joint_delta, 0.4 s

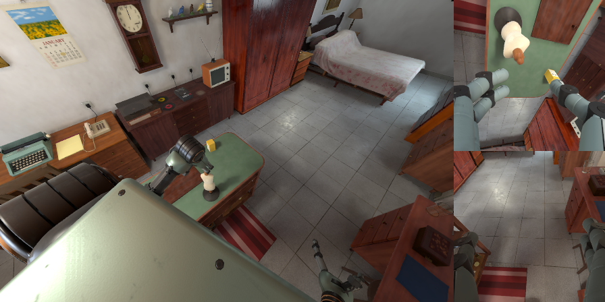R joints -52 0 126 -39 -18 135, 328 -298 304, 85 -18 -50, -23 -97 -3, 126, tips 0 -75 146, 12 74 147, -12 74 147. L joints -12 23 135 9 -104 -85, 389 315 384, 31 21 -93, 9 96 25, 51, tips 0 35 145, 12 -34 147, -12 -33 147. Torso joints 890. Base. Head 30 52. Camera 116 12 967, 53 32 -78, 50 -87 -1

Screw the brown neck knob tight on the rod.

done
